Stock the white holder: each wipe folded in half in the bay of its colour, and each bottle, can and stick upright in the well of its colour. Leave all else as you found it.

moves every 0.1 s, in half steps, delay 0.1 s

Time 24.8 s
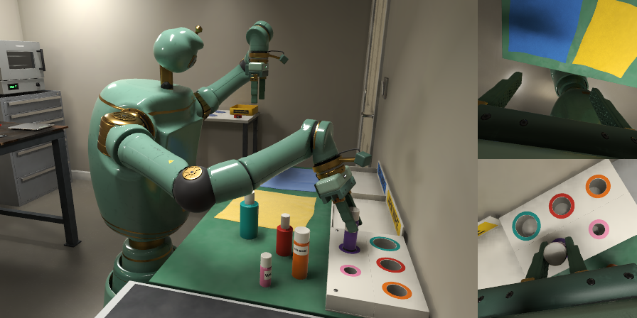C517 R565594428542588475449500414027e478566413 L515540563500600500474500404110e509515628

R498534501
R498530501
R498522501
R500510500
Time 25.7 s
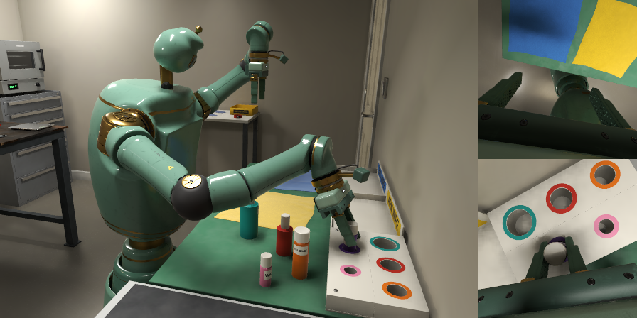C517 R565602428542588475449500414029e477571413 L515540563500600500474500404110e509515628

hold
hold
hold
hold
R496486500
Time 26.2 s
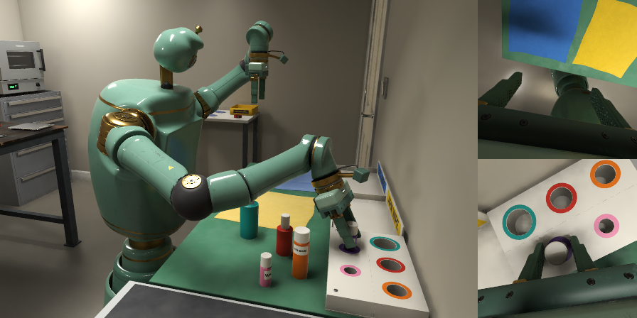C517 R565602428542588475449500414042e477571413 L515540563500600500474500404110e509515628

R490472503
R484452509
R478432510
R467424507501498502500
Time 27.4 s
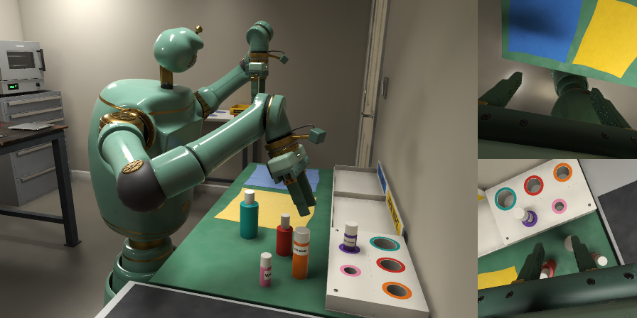C517 R534580419540590483460500408045e454558395 L515540563500600500474500404110e509515628

R409508456505488509503
R422522462502488508500
R439536471501490506500
R462550483501492506500
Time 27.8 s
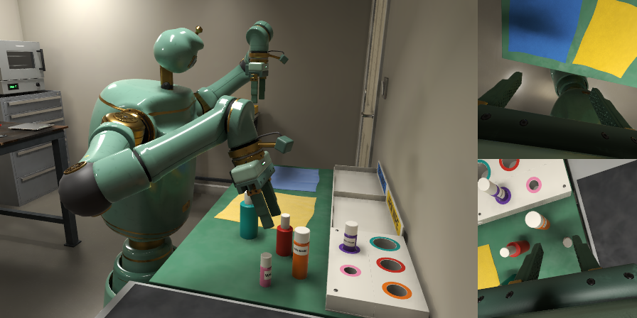C517 R515582410536592488469500405049e432557390 L515540563500600500474500404110e509515628

R481556490503494505500
R491546496
R497530499
R498514501
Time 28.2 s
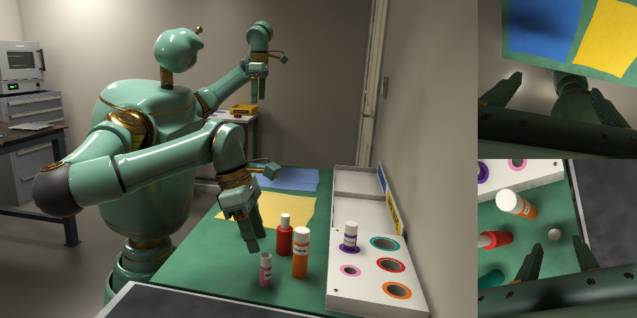C517 R510593407534594491473501404049e424558389 L515540563500600500474500404110e509515628

hold
hold
R508508502498498501500
R517520502
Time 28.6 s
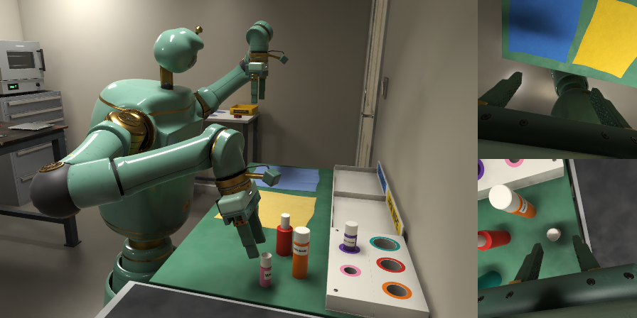C517 R510595407534594491473501404049e423558389 L515540563500600500474500404110e509515628

R523532500
R523540500
R516534500499500498500
R509522499
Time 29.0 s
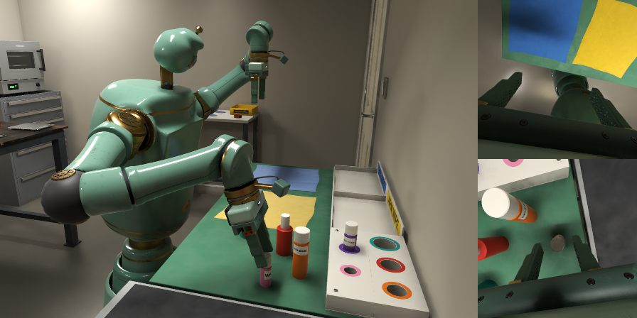C517 R515602407533594491474500403049e428562390 L515540563500600500474500404110e509515628

R502510499
hold
hold
R500498500500500500465
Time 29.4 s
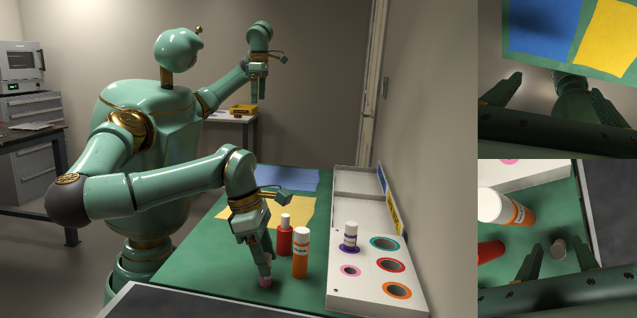C517 R516605407534594491474500403049e428563390 L515540563500600500474500404110e509515628

hold
hold
hold
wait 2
R498488501500500500490
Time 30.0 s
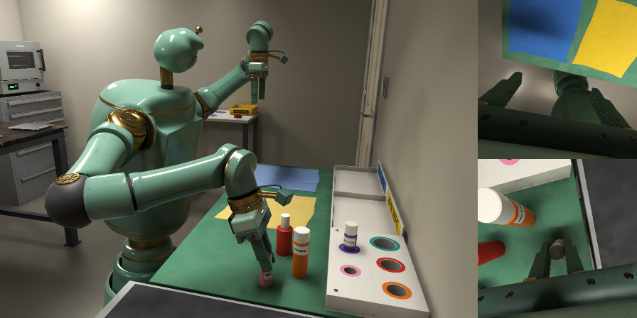C517 R516605407534594491474500403022e428563390 L515540563500600500474500404110e509515628

R498474501500498500500
R500454500500496500500
R500434500500496500500
R501418502500494500500
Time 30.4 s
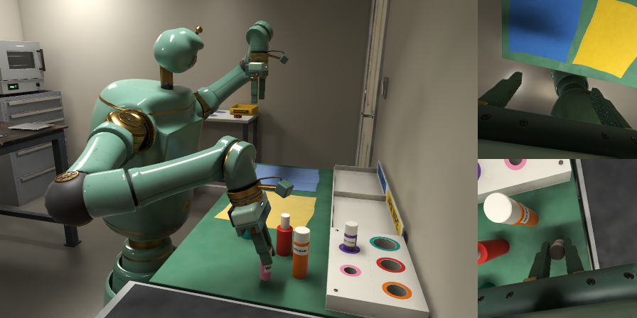C517 R516599407534594491476500403022e429562390 L515540563500600500474500404110e509515628

R501406502500492500500
R504406502500492500500
R510414501501492502500
R526432501501490502500
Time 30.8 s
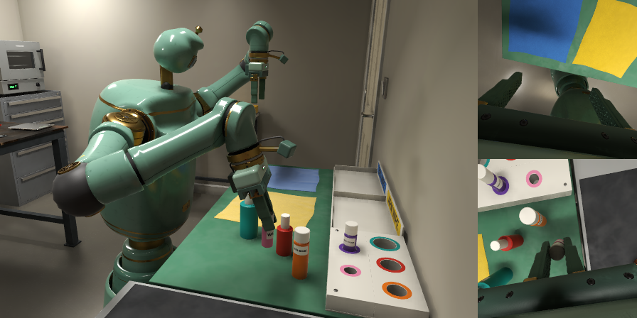C517 R516580407535593493481500402022e433557390 L515540563500600500474500404110e509515628

R547454501500490500500
R570480501497488499500
R586498501497486499500
R593510501499486498500
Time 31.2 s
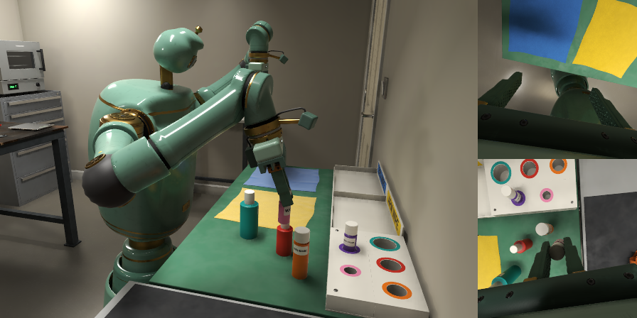C517 R526569408534594496490500401022e447555392 L515540563500600500474500404110e509515628

R595514500499484498500
R593516501499484498500
R588520500499486498500
R569530499498488497500
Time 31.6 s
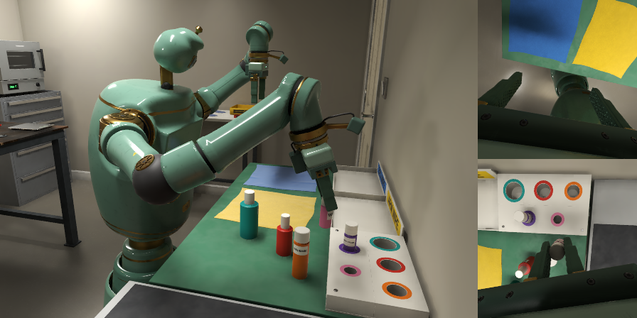C517 R547572408534594501502500400022e465556401 L515540562500600500474500404110e509515628

R548540500498490497500
R528552500499492498500
R512564500499494498500
R502562499499496498500
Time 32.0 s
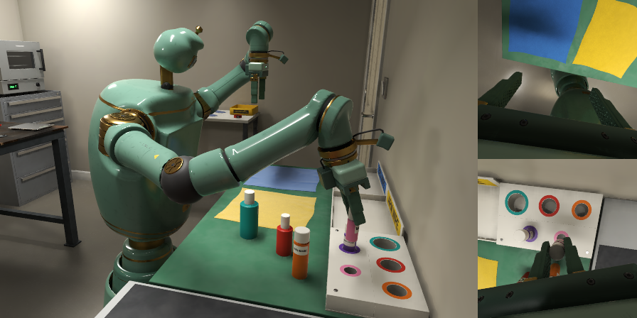C517 R558580408534594503510500400022e474560407 L515540563500600500474500404110e509515628

R497552499
R497536499500498500500
R498522501
R498510501500498500500
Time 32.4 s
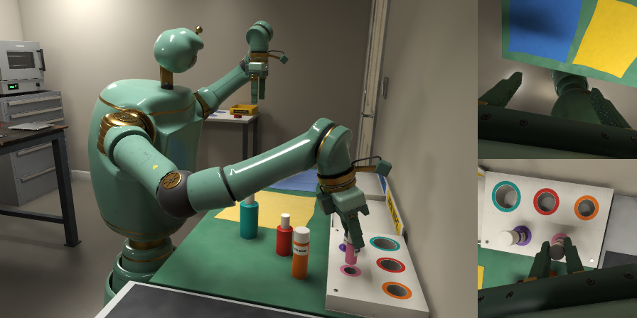C517 R559592408535594504512500401022e472567407 L515540563500600500474500404110e509515628

hold
hold
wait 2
R500504500
R502508499
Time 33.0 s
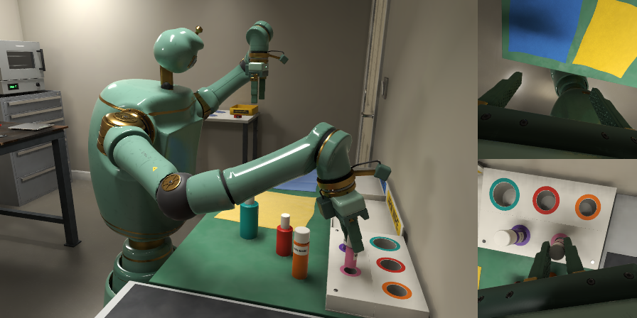C517 R559593408534594504513500401022e471568407 L515540563500600500474500404110e509515628

R502516499
R500522500
R500530500
R500534500e494524506
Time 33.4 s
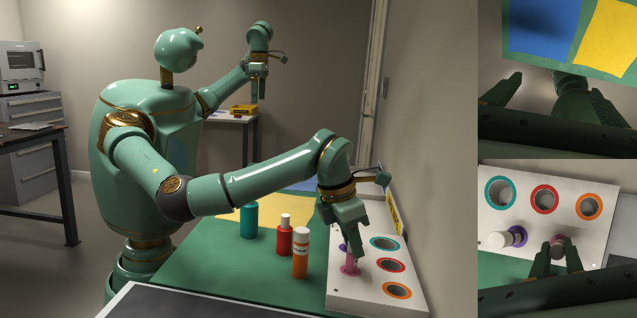C517 R559597408534594504513500401022e471569407 L515540563500600500474500404110e509515628

R498530501
R498520501
R498510501
hold
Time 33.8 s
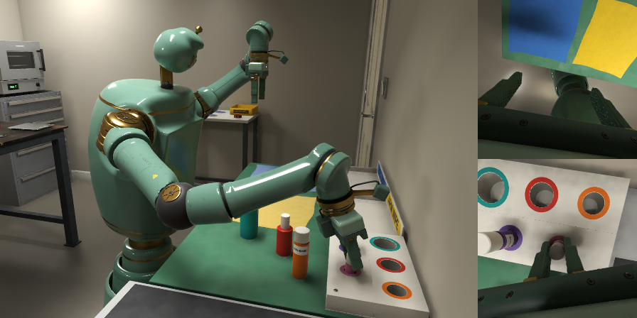C517 R559603408534594504513500401022e470573408 L515540563500600500474500404110e509515628

hold
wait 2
R499500498
hold
hold
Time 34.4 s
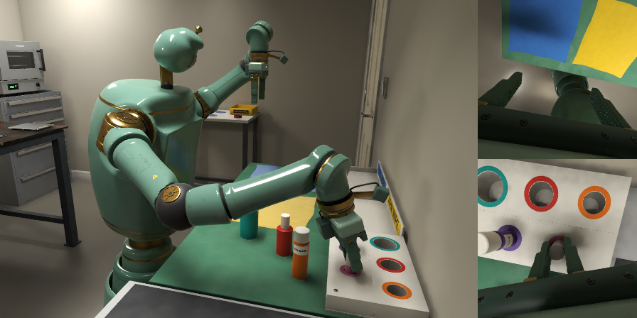C517 R559604408535594504513500401022e470573408 L515540563500600500474500404110e509515628

hold
R498500501500500500515
hold
hold
hold
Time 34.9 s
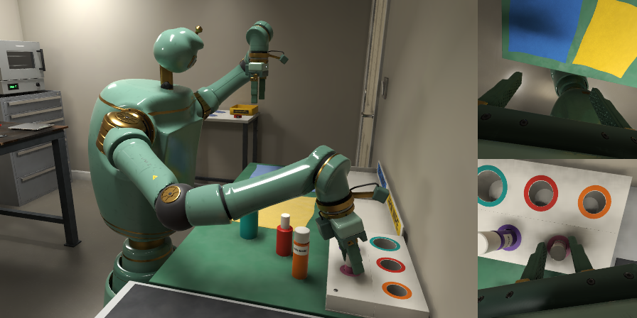C517 R559604408534594504513500401037e470574408 L515540563500600500474500404110e509515628

hold
hold
R495488499
R490474499
R484456500
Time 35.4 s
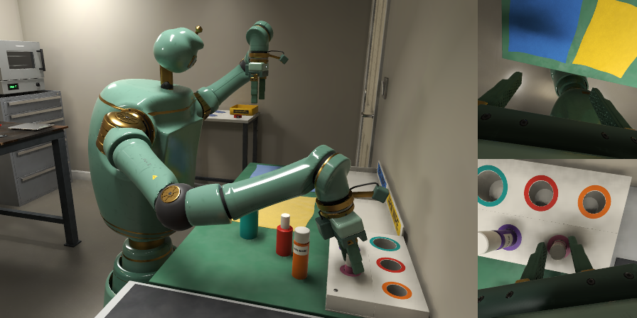C517 R559603408534594504513500401037e470573408 L515540563500600500474500404110e509515628

R474440503500498500503
R464436514502492499500
R456442528502484499508
R446454543502478496500
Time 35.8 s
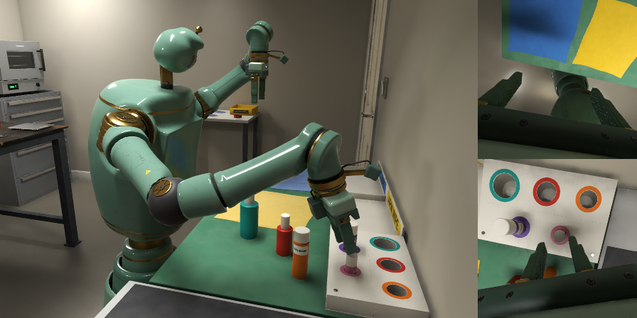C517 R553592409535594505516500401037e467569404 L515540563500600500474500404110e509515628

R440468556504472495514
R438476564505466497500
R437478567503464498505
R434480569503464498500
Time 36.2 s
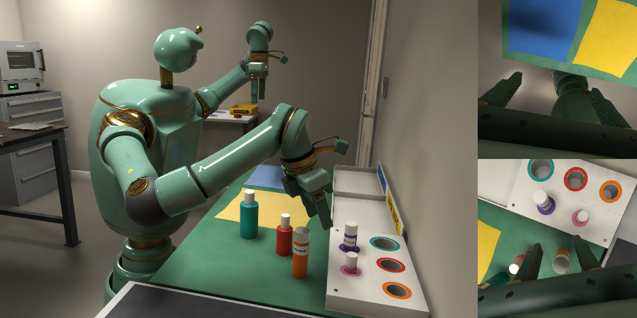C517 R541584420536592514535500406051e458567398 L515540563500600500474500404110e509515628

R434480569505464497506
R434480569505464497500e471500489
R434480569505464497505e477502492
R435480568505466497500
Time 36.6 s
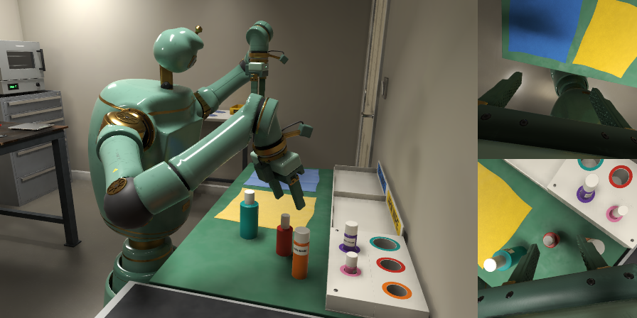C517 R526579434534591525558500419062e450566395 L515540563500600500474500404110e509515628

R434482569505466497505
R438488564505466497500
R444494558505468497500
R454508545503472498500
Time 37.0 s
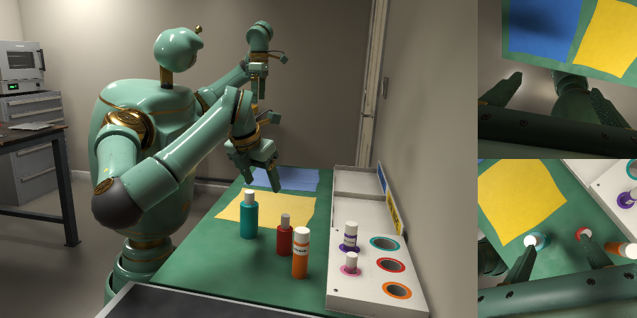C517 R512576449530589535577500436072e446566393 L515540563500600500474500404110e509515628

R466518533502478499500
R483522519503488501500
R493520508503494501503
R497512502
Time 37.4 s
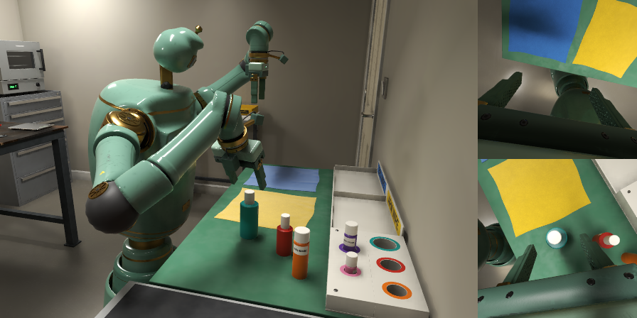C517 R505579456525588541586499448072e443568393 L515540563500600500474500404110e509515628

hold
hold
hold
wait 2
R501514506
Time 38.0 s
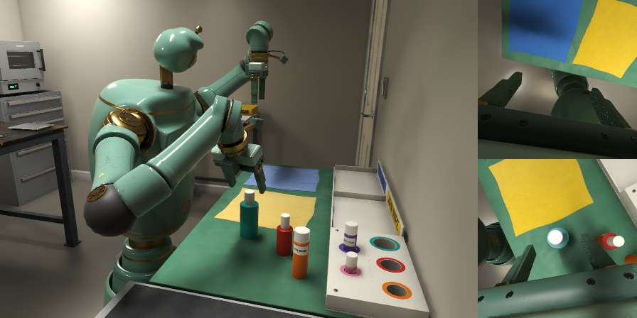C517 R505581456525588541586500449075e442569393 L515540563500600500474500404110e509515628

R505532513e505528509
R508548518e507540512
R508560521e504544514
R506560518e496542514
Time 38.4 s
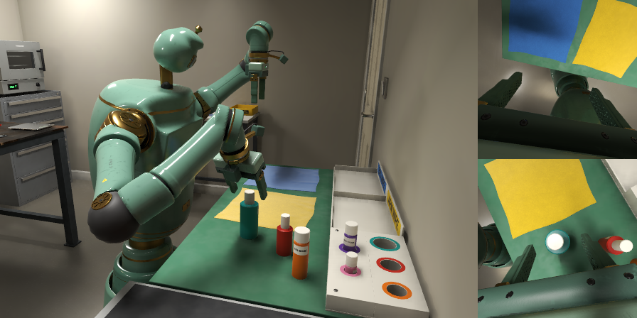C517 R506587458524588542586500449075e443574395 L515540563500600500474500404110e509515628

R503552510
R501540506
R500530504
R501514502
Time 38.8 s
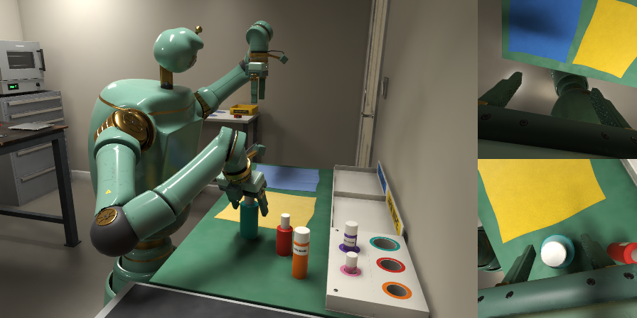C517 R507599461524587542586500449075e442582397 L515540563500600500474500404110e509515628

R500504500
hold
hold
R498498501500500500464
